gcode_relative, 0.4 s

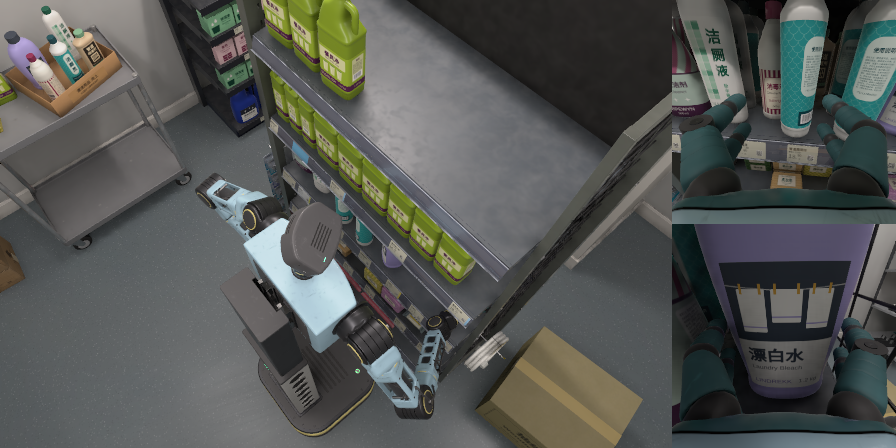R 562 -278 66, 100 1 0, 1 -100 0, 112, tips 19 -67 131, 19 67 130, -19 67 130, -19 -67 131. L 286 281 102, 99 11 -1, 11 -99 0, 79, tips 19 48 131, 19 -47 132, -19 -47 131, -19 48 131. Base. Camera -173 -464 1655, 28 39 -88, 78 -63 -3

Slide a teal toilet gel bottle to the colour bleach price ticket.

T1 G91 G1 X-73.1 Y6.9 Z2.1 A0.0 B0.1 C0.5 S111.7
T2 G91 G1 X1.0 Y-80.4 Z-6.9 A-0.1 B-0.1 C-3.2 S82.3
T2 M100 (thumb) 0.0 1.4 0.1
T2 M100 (index) 0.0 -1.6 0.0
T2 M100 (middle) 0.0 -2.1 0.1
T2 M100 (ring) 0.0 1.3 -0.1
